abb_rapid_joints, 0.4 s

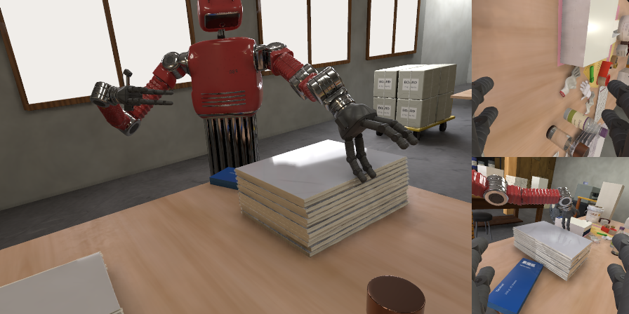R joints 36 37 -14 104 114 -65 27, 524 -121 336, 16 98 -7, 97 -15 21, 126, tips 18 -74 147, 18 74 147, -18 74 147, -18 -74 147. L joints 73 24 -30 33 4 -62 -134, 803 542 194, 53 52 -67, 48 47 74, 120, tips 18 68 147, 18 -68 147, -18 -68 147, -18 68 147. Torso joints 433. Camera 1534 369 455, -92 -22 -31, -20 98 -9
T_ROB_R: MoveAbsJ [35.6,36.5,-14.3,104.2,114.5,-65.2,27.4], vmax, fine, tool0;
T_ROB_R: g_MoveTo 126.1;
T_ROB_R: Set_thumb [18.4,-73.8,146.7];
T_ROB_R: Set_index [18.4,73.6,146.7];
T_ROB_R: Set_middle [-18.4,73.6,146.7];
T_ROB_R: Set_ring [-18.4,-73.6,146.7];
T_ROB_L: MoveAbsJ [73.3,23.8,-30.1,33.0,4.3,-61.8,-134.5], vmax, fine, tool0;
T_ROB_L: g_MoveTo 120.4;
T_ROB_L: Set_thumb [18.4,68.2,146.6];
T_ROB_L: Set_index [18.4,-68.2,146.9];
T_ROB_L: Set_middle [-18.4,-68.2,146.9];
T_ROB_L: Set_ring [-18.4,68.3,146.9];
Set_torso [433.0];

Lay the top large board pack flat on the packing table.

T_ROB_R: MoveAbsJ [35.6,36.5,-14.3,104.1,114.5,-65.2,27.4], vmax, fine, tool0;
T_ROB_L: MoveAbsJ [64.6,27.5,-29.3,52.1,4.6,-71.9,-130.9], vmax, fine, tool0;
T_ROB_L: g_MoveTo 120.3;
T_ROB_L: Set_thumb [18.4,68.8,146.8];
T_ROB_L: Set_index [18.4,-68.1,147.0];
T_ROB_L: Set_middle [-18.4,-68.1,147.0];
T_ROB_L: Set_ring [-18.4,68.2,147.0];
